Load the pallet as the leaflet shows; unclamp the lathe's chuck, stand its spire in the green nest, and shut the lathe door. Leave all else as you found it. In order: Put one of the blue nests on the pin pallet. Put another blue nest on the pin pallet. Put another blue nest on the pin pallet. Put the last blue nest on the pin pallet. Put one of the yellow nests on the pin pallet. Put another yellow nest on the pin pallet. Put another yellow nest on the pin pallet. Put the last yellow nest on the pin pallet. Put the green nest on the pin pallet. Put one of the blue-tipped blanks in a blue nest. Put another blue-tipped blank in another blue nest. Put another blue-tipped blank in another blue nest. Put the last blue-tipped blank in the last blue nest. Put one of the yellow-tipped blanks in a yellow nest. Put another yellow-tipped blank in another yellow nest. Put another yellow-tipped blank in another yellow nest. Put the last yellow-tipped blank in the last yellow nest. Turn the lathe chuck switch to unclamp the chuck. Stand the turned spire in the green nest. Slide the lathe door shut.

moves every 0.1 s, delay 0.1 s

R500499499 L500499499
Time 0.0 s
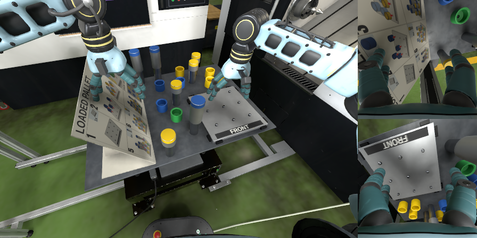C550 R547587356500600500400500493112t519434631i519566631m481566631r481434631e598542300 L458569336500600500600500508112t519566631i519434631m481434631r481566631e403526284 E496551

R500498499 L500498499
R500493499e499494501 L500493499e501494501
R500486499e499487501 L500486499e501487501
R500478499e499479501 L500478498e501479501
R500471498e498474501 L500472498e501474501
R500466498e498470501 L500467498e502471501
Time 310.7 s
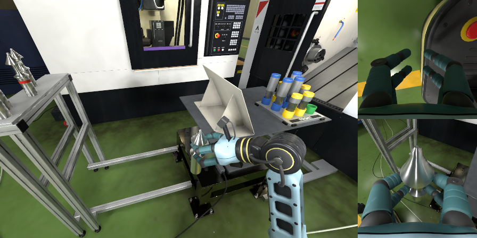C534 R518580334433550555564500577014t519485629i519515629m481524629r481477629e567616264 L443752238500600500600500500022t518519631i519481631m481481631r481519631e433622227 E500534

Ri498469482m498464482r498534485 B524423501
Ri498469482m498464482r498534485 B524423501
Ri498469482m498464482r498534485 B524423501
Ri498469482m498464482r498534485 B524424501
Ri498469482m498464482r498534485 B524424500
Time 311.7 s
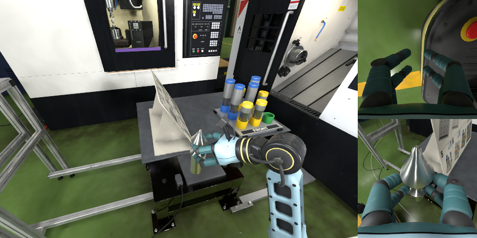C534 R518580334433550555564500577014t519485629i519515629m481524629r481477629e567616264 L443752239500600500600500500022t518519631i519481631m481481631r481519631e433622227 E500534

Ri498469482m498464482r498534485 B522430501
Ri498469482m498464482r498534485 B522431500
Ri498469482m498464482r498534485 B521433500
Ri498469482m498464482r498534485 B520435501
Ri498469482m498464482r498534485 B520436501
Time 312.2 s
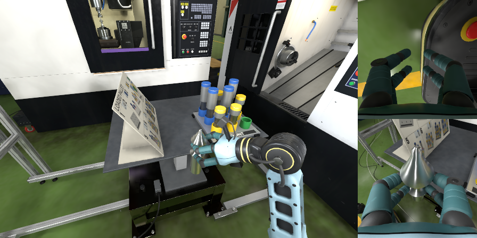C534 R518580334433550555564500577014t519485629i519515629m481524629r481477629e567616264 L443752238500600500600500500022t518519631i519481631m481481631r481519631e433622227 E500534

Ri498469482m498464482r498534485 B519438501
Ri498469482m498464482r498534485 B519440500
Ri498469482m498464482r498534485 B518443500
Ri498469482m498464482r498534485 B517445501
Ri498469482m498464482r498534485 B516448501
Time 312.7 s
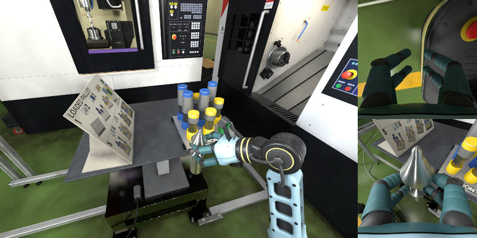C534 R518580334433550555564500577014t519485629i519515629m481524629r481477629e567616264 L443752238500600500600500500022t518519631i519481631m481481631r481519631e433622227 E500534

Ri498469482m498464482r498534485 B515450501
Ri498469482m498464482r498534485 B515453500
Ri498469482m498464482r498534485 B514456500
Rt501521489i498469482m498464482r498534485 B513459500
Ri498469482m498464482r498534485 B512462501
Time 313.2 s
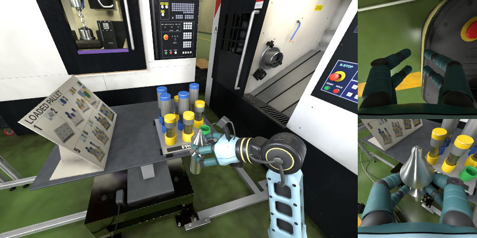C534 R518580334433550555564500577014t519485629i519515629m481524629r481477629e567616264 L443752238500600500600500500022t518519631i519481631m481481631r481519631e433622227 E500534

Ri498469482m498464482r498534485 B511465501
Ri498469482m498464482r498534485 B510468500
Ri498469482m498464482r498534485 B509471500
Ri498469482m498464482r498534485 B508474500
Ri498469482m498464482r498534485 B507477500
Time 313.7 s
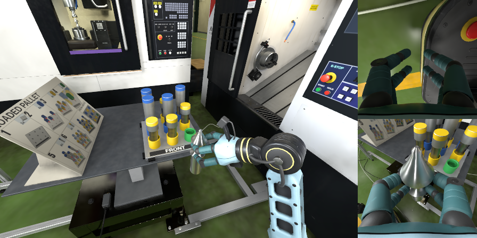C534 R518580333433550555564500577014t519485629i519515629m481524629r481477629e567616264 L443752238500600500600500500022t518519631i519481631m481481631r481519631e433622227 E500534

Ri498469482m498464482r498534485 B506481500
Ri498469482m498464482r498534485 B505485500
Ri498469482m498464482r498534485 B504488500
Ri498469482m498464482r498534485 B502491500
Ri498469482m498464482r498534485 B501495501
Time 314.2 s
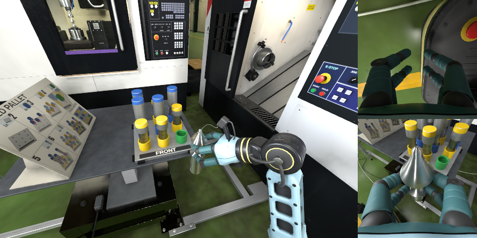C534 R518580333433550555564500577014t519485629i519515629m481524629r481477629e567616264 L443752238500600500600500500022t518519631i519481631m481481631r481519631e433622227 E500534

Ri498469482m498464482r498534485
Ri498469482m498464482r498534485
Ri498469482m498464482r498534485
Ri498469482m498464482r498534485
Ri498469482m498464482r498534485
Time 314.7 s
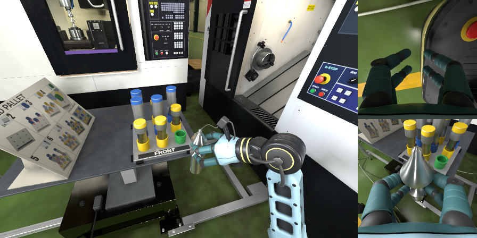C534 R518580334434550555564500577014t519485629i519515629m481524629r481477629e568616264 L443752238500600500600500500022t518519631i519481631m481481631r481519631e433622227 E500534

Ri498469482m498464482r498534485
Ri498469482m498464482r498534485
Ri498469482m498464482r498534485
Ri498469482m498464482r498534485
Ri498469482m498464482r498534485
Ri498469482m498464482r498534485
Ri498469482m498464482r498534485
Ri498469482m498464482r498534485
R500496501i498469482m498464482r498534485
R497489510i498469482m498464482r498534485
R493482522500499500500i498469482m498464482r498534485
R488475538i498469482m498464482r498534485e490476541
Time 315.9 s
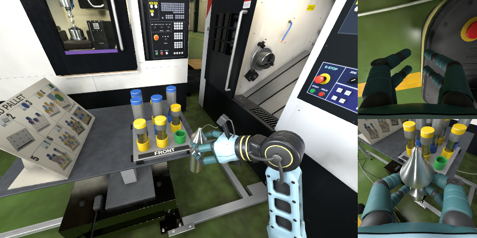C534 R517578335433550555564500577014t519485629i519515629m481524629r481477629e567616266 L443752239500600500600500500022t518519631i519481631m481481631r481519631e433622227 E500534

R485472551500498500500i498469482m498464482r498534485e487469547
R482473560500498500500i498469482m498464482r498534485e485464547
R481478565500498500500i498469482m498464482r498534485e486462543
R480485567501498500500i498469482m498464482r498534485e486462537
R481491566501499500500i498469482m498464482r498534485e487463532
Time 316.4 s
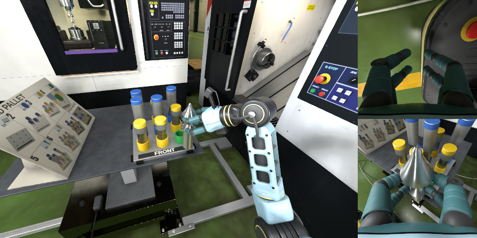C534 R510569357432551552561501579014t519485629i519515629m481524629r481477629e563603283 L443752238500600500600500500022t518519631i519481631m481481631r481519631e433622227 E500534

R483499560501499500500i498469482m498464482r498534485e488467525
R486505550i498469482m498464482r498534485e490473519
R490510535501500500500i498469482m498464482r498534485e492483510
R495512522501500500500i498469482m498464482r498534485
R498508510i498469482m498464482r498534485
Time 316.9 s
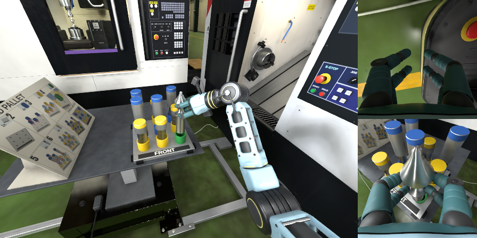C534 R504571379431552551559500580014t519485629i519515629m481524629r481477629e558591293 L443752238500600500600500500022t518519631i519481631m481481631r481519631e433622226 E500534

Ri498469482m498464482r498534485
R500500500i498469482m498464482r498534485
Rt501520490i498469482m498464482r498534485
Ri498469482m498464482r498534485
Ri498469482m498464482r498534485
Ri498469482m498464482r498534485
R501498498i498469482m498464482r498534485
R502499498i498469482m498464482r498534485
Ri498469482m498464482r498534485
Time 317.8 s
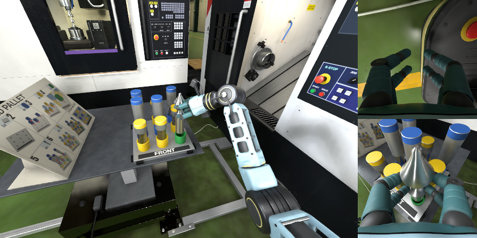C534 R503573381431551551560500580014t519485629i519515629m481524629r481477629e557590293 L443752238500600500600500500022t518519631i519481631m481481631r481519631e434622227 E500534

Ri498469482m498464482r498534485
Ri498469482m498464482r498534485
Ri498469482m498464482r498534485
Ri498469482m498464482r498534485
Ri498469482m498464482r498534485
R502500498i498469481m498464482r498534485
R503504498501500501500i498469481m498464482r498534485
R503508498i498469482m498464482r498534485
R503511498i498469482m498464482r498534485
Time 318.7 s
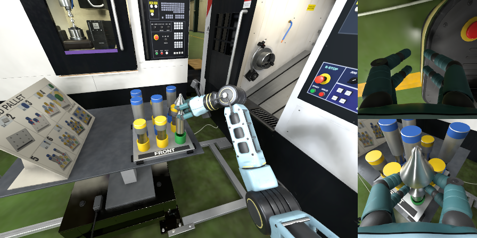C534 R504574381431551551560500580014t519485629i519515629m481524629r481477629e558591293 L443752238500600500600500500022t518519631i519481631m481481631r481519631e434622227 E500534

R502512498i498469482m498464482r498534485
R501513498i498469482m498464482r498534485
R501512498i498469482m498464482r498534485
R500512499i498469482m498464482r498534485
R501512499i498469482m498464482r498534485
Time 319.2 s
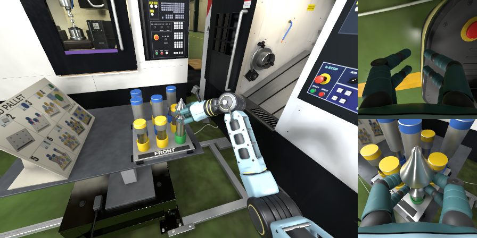C534 R505579381431550551559500580014t519485629i519515629m481524629r481477629e559594291 L443752238500600500600500500022t518519631i519481631m481481631r481519631e434622227 E500534

R501512498i498469482m498464482r498534485
R501508498i498469482m498464482r498534485
Ri498469482m498464482r498534485
Ri498469482m498464482r498534485
R500499499i498469482m498464482r498534485
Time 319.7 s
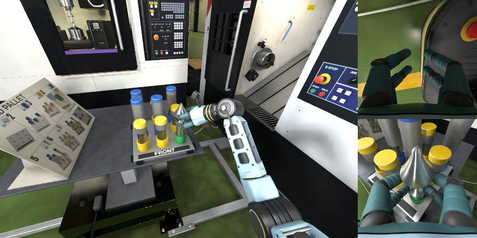C534 R505584381431550551560500580014t519485629i519515629m481524629r481477629e559596289 L443752238500600500600500500022t518519631i519481631m481481631r481519631e434622227 E500534

Ri498469482m498464482r498534485
Ri498469482m498464482r498534485
R500499498t501514494i498478489m498475490r498523492
R501499498t500503499i500495498m500494499r500506499
R501498498t500499500i500501500m500502500r500499500e497500500
Rt500497500i500503500m500503500r500497500e497500501
Rt500491500i500508500m500506500r500493500
Rt501481500i500518500m500516501r500483501
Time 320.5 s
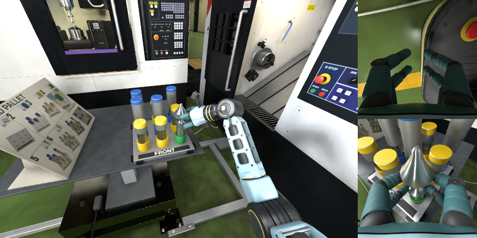C534 R505584381431550551559500580023t518481630i519520630m481527629r481475629e559596289 L443752238500600500600500500022t518519631i519481631m481481631r481519631e434622227 E500534

Rt501480500i500520500m500518501r500481501
Rt500489501m500508502r500492502
Rt500498501i500505501m500498501r500501501
Ri500499501r500505501
hold
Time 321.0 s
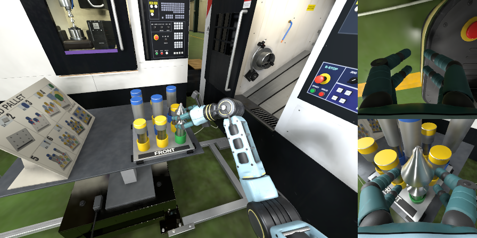C534 R505584381431550551559500580060t519462631i519539630m481540631r481460631e559596289 L443752238500600500600500500022t518519631i519481631m481481631r481519631e433622227 E500534

hold
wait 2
R509500491
R519499482
R530498467e517521482
R535497454e520526475
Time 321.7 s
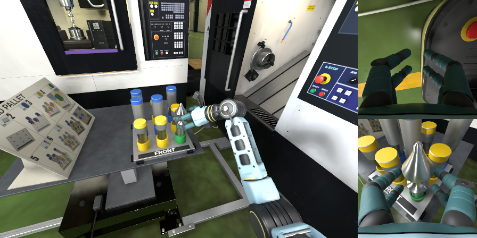C534 R507584379431550552560500580056t519464631i519536631m481536631r481464631e560598288 L443752238500600500600500500022t518519631i519481631m481481631r481519631e433622226 E500534

R533496442500501500500e519529469
R527494435500502500500e517529465
R517493432e512527465
R508492431499502500500e508523466
R500492436499502500500e504518471
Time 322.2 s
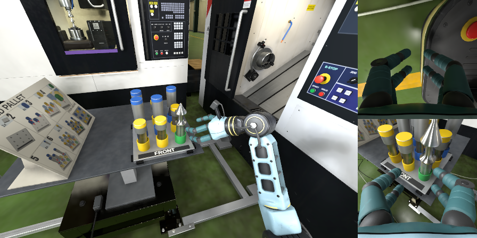C534 R518582360432550554561499579056t519464631i519536631m481536631r481464631e567609276 L443752238500600500600500500022t518519631i519481631m481481631r481519631e433622227 E500534

R496492443499502500500e501514475
R493494455e499510482
R494495466e499507488
R495497479499500500500
hold
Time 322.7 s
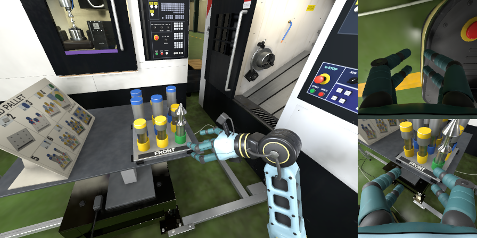C534 R518579337434550556564499577056t519464631i519536631m481536631r481464631e568615266 L443752239500600500600500500022t518519631i519481631m481481631r481519631e433622227 E500534

hold
hold
hold
hold
B500502500
B499506500
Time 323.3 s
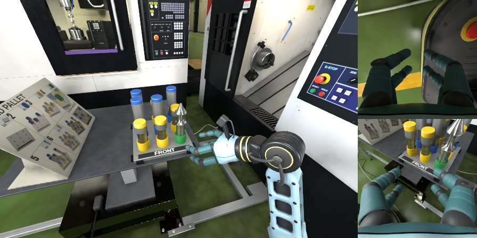C534 R517579334434550555564500577056t519464631i519536631m481536631r481464631e568616265 L443752239500600500600500500022t518519631i519481631m481481631r481519631e433622227 E500534

B497510501
B496514501
B495518501
B495522501
B494526501
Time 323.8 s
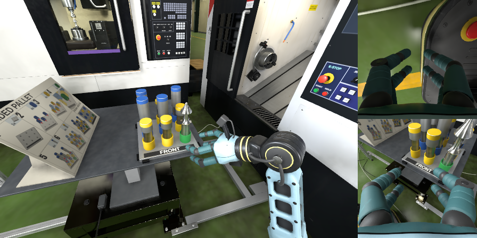C534 R517579334433550555564500577056t519464631i519536631m481536631r481464631e569616266 L443752238500600500600500500022t518519631i519481631m481481631r481519631e434622227 E500534

B493530501
B491534502
B491538502
B490542502
B489545502
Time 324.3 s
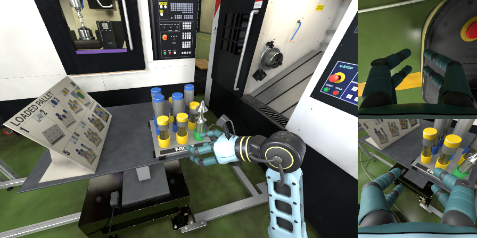C534 R517579334433550555564500577056t519464631i519536631m481536631r481464631e570616266 L443752239500600500600500500022t518519631i519481631m481481631r481519631e435622227 E500534

B488548503
B487551503
B487555503
B486558503
B485560503
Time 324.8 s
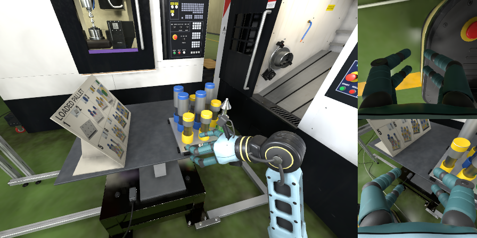C534 R517579334433550555564500577056t519464631i519536631m481536631r481464631e570616266 L443752239500600500600500500022t518519631i519481631m481481631r481519631e436622228 E500534

B484562503
B484565503
B484568503
B483570503
B482571504
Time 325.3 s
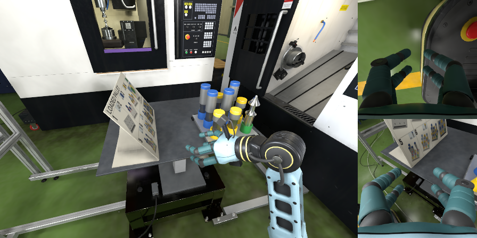C534 R517579334433550555564500577056t519464631i519536631m481536631r481464631e571616266 L443752239500600500600500500022t518519631i519481631m481481631r481519631e436622228 E500534

B482572504
B482574504
B482575504
B481576504
B481577504
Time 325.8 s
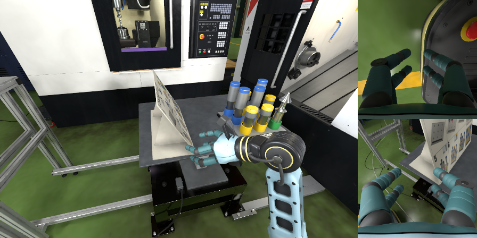C534 R517579334433550555564500577056t519464631i519536631m481536631r481464631e572616266 L443752238500600500600500500022t518519631i519481631m481481631r481519631e437622228 E500534

B481577504
B481577504
B481577504
B481577503
B481577503
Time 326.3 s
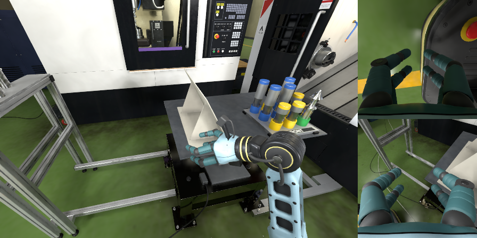C534 R517579334434550555564500577056t519464631i519536631m481536631r481464631e572616266 L443752239500600500600500500022t518519631i519481631m481481631r481519631e437622228 E500534

B481576504
B482575504
B482574504
B482573504
B482571504
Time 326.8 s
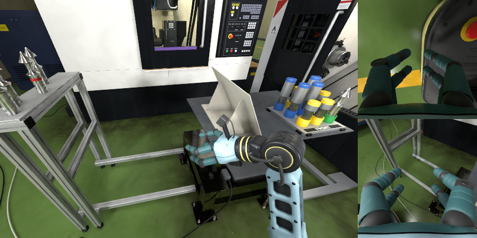C534 R517579334434550555564500577056t519464631i519536631m481536631r481464631e568616265 L443752239500600500600500500022t518519631i519481631m481481631r481519631e433622227 E500534

B483569503
B484567503
B484565503
B484563503
B485560503
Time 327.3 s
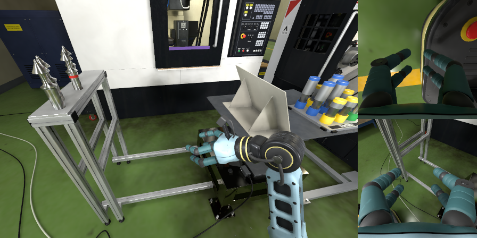C534 R517579334434550555564500577056t519464631i519536631m481536631r481464631e571616266 L443752238500600500600500500022t518519631i519481631m481481631r481519631e436622228 E500534

B486557503
B487554503
B488551503
B488548503
B489545502
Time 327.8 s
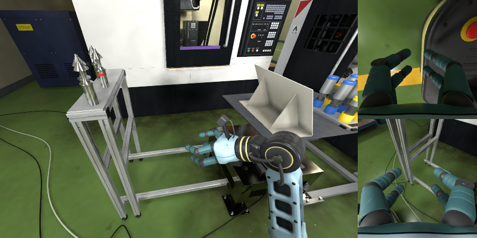C534 R517579334434550555564500577056t519464631i519536631m481536631r481464631e571616266 L443752239500600500600500500022t518519631i519481631m481481631r481519631e436622227 E500534

B490541502
B491537502
B492534502
B493530501
B493526501
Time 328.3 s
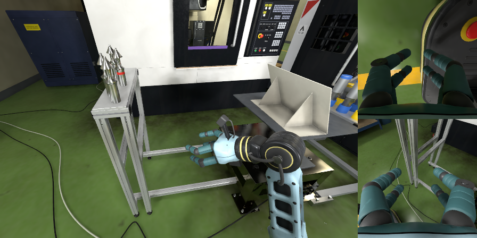C534 R517579334434550555564500577056t519464631i519536631m481536631r481464631e570616266 L443752239500600500600500500022t518519631i519481631m481481631r481519631e435622227 E500534

B494522501
B496518501
B497513501
B498509501
B499505500
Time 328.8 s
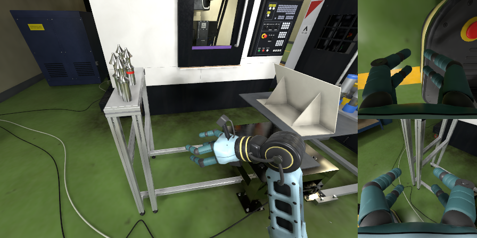C534 R517579334434550555564500577056t519464631i519536631m481536631r481464631e568616266 L444752239500600500600500500022t518519631i519481631m481481631r481519631e433622227 E500534

B500504500
B501507500
B503515500
B505524499
B507533499
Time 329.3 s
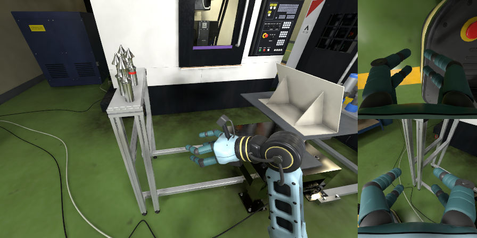C534 R517579334433550555564500577056t519464631i519536631m481536631r481464631e568616265 L442751239499600500600501500022t518519631i519481631m481481631r481519631e433622227 E500534

B509541499
B511548499
B512554499
B513559499
B514564498
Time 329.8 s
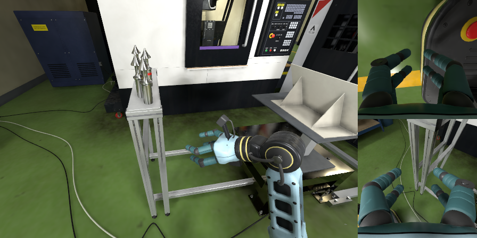C534 R517579334433550555564500577056t519464631i519536631m481536631r481464631e570616265 L443752239500600500600500500022t518519631i519481631m481481631r481519631e436622226 E500534

B515567498
B516570498
B516572499
B516572498
B516571498
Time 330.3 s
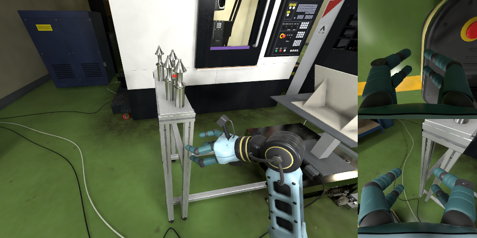C534 R517579334433550555564500577056t519464631i519536631m481536631r481464631e568616265 L443752239500600500600500500022t518519631i519481631m481481631r481519631e433622227 E500534

B515569498
B514566499
B514562499
B513557499
B511551499
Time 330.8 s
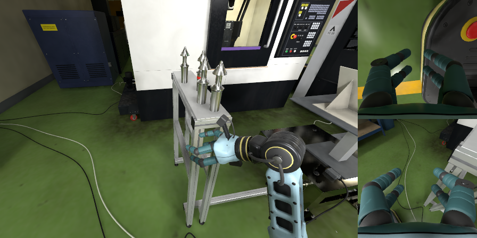C534 R517579334434550555564500577056t519464631i519536631m481536631r481464631e571616265 L444752239500600500600500500022t518519631i519481631m481481631r481519631e436622226 E500534

B510544499
B508537499
B506529499
B504520500
B503511500
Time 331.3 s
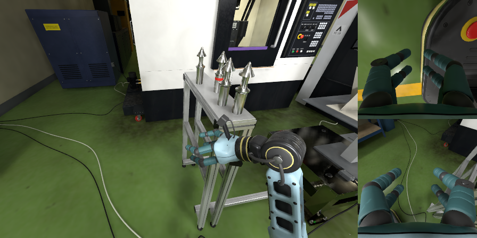C534 R518579334434550555564500577056t519464631i519536631m481536631r481464631e570616265 L444752238500600500600500500022t518519631i519481631m481481631r481519631e435622226 E500534

B502505500
B505506499
B510513498
B516521497
B522528496
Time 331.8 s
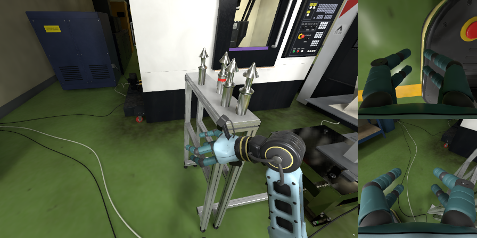C534 R517579334433550556564500577056t519464631i519536631m481536631r481464631e568616265 L442751239499600500600501500022t518519631i519481631m481481631r481519631e433622227 E500534

B528534496
B532540495
B536546494
R499500500 B540550493
B542553493
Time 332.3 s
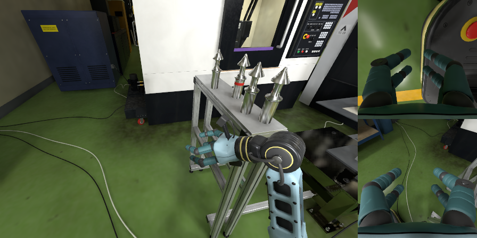C534 R517579334433550555564500577056t519464631i519536631m481536631r481464631e567616266 L443751239500600500600500500022t518519631i519481631m481481631r481519631e432622227 E500534

B544555493
B545557493
B546557493
B545556493
B543554493
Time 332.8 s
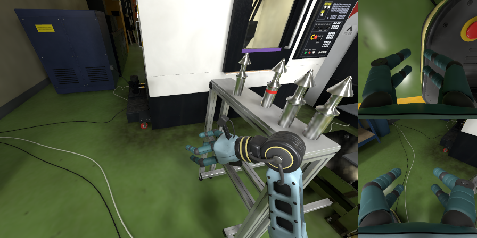C534 R517579334434550555564500577056t519464631i519536631m481536631r481464631e571616263 L443752239500600500600500500022t518519631i519481631m481481631r481519631e436622224 E500534

B541551493
B538548493
B534543494
B530538495
B525531496
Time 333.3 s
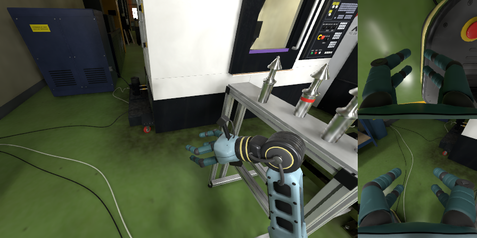C534 R517579334434550555564500577056t519464631i519536631m481536631r481464631e568616265 L444752238500600500600500500022t518519631i519481631m481481631r481519631e433622226 E500534

B519525497
B513517498
B508510499
hold
B503502499
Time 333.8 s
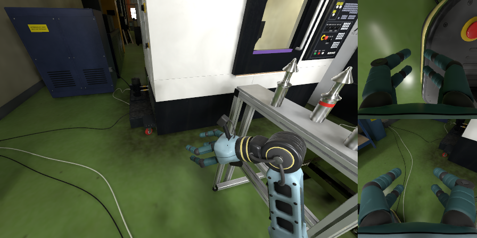C534 R518579334434550555564500577056t519464631i519536631m481536631r481464631e569616265 L444752238500600500600500500022t518519631i519481631m481481631r481519631e434622226 E500534

B506503497
B510505495
B514508493
B518510492
B521512490
